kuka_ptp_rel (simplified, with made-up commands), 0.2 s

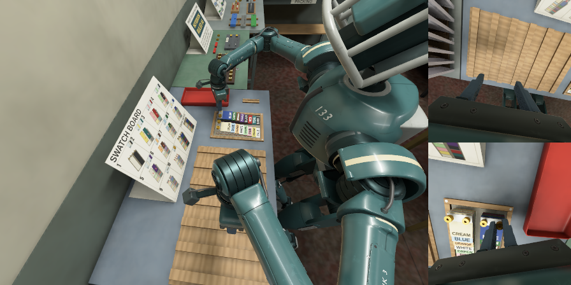R joints 82 60 -87 110 -96 87 -150, 430 -270 868, 1 0 -100, 35 -94 1, 15. L joints 95 72 -69 126 -72 110 57, 329 290 1031, -1 0 -100, -1 -100 0, 66. Torso joints 340. Base. Camera 331 442 1515, 12 -60 -79, -99 -12 -5

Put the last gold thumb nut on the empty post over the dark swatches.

R: PTP_REL {A1 -0.32, A2 0.73, A3 -0.10, A4 0.87, A5 -0.26, A6 -0.30, A7 0.17}
R: GRIP(0.0)
